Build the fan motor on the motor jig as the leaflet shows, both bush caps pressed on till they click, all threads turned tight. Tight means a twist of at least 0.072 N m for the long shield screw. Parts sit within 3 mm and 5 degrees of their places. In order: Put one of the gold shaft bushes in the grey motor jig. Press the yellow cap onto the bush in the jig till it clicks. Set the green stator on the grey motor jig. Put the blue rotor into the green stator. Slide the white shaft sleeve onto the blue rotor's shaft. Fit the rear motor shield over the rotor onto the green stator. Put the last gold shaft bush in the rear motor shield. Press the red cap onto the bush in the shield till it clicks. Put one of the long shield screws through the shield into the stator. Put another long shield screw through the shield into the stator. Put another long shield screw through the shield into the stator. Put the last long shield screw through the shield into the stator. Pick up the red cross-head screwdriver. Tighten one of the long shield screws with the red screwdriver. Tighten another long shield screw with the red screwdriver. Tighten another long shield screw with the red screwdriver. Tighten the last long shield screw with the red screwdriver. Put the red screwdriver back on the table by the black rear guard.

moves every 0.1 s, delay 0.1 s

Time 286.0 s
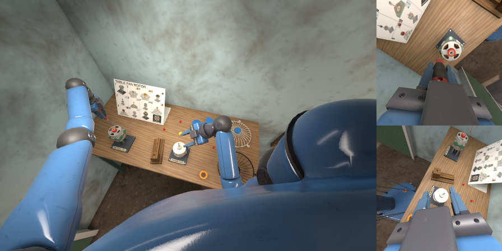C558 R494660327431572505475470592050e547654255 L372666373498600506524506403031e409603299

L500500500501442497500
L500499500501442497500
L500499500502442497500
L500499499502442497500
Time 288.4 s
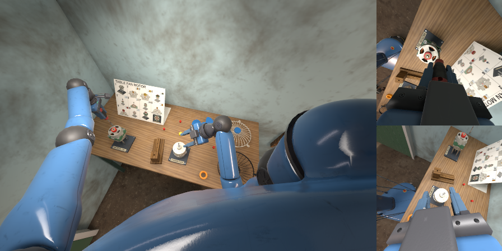C558 R494660327431572505475470592050e547654255 L372667374498600505497495600031e408601299

L500504500499560504500
L500504500499560504500
L499504501498559503500
L499504501498559503500
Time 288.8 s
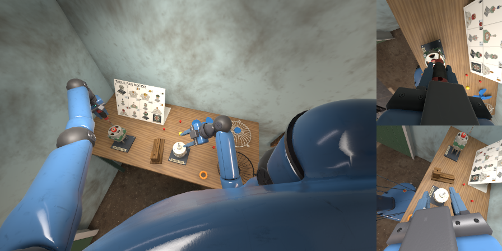C558 R494660327431572505475470592050e547654255 L372667373498600506576498565031e408603299

L500504500499559503500
L500504500499560503500
L500504500499560503500
L500504500499559503500
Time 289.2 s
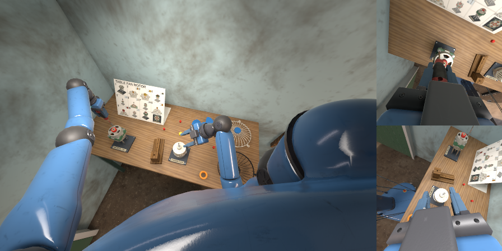C558 R494660327431572505475470592050e547654255 L372667373498600505598503481031e408601299

L500504501499559503500
L500504501499559503500
L500504501499559503500
L500504500499560503500
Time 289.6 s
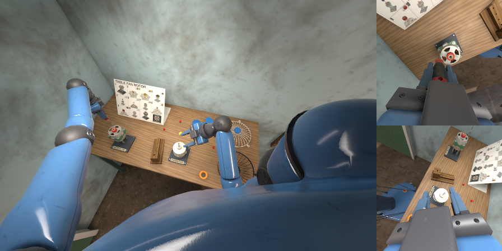C558 R494660328431572505475470592050e547654255 L372667374498600505556505418031e408601300

L500504500499560503500
L500504500499560503500
L500504500499555503500
L500504500499534502500
